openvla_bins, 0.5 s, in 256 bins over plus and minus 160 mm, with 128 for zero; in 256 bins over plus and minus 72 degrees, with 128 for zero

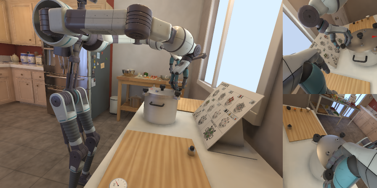R 249 -46 882, 7 95 31, -90 19 -39, 36, tips 21 30 154, 34 86 154, 9 86 154. L 269 -182 1104, -9 97 23, -45 -25 86, 37, tips 21 -19 154, 21 -97 155, 9 -55 93. Base. Camera 1213, 8 -97 -24

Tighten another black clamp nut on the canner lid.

128 128 128 128 133 129 53 128 133 128 128 124 128 128 123 128 128 128 128 128 128 128 78 128 128 128 128 128 128 128 128 128 128 128 128
